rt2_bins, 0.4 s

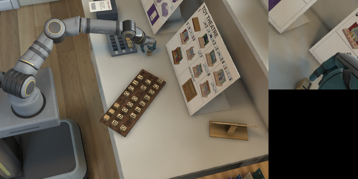R 655 164 35, 0 0 -100, 100 0 0, 18, tips 13 18 104, 13 61 105, 6 36 62. Base. Camera 290 -796 1255, 16 52 -84, 97 -26 3

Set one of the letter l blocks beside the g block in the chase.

0 134 128 123 128 128 128 206 128 129 128 128 127 128 127 128 128 128 128 128
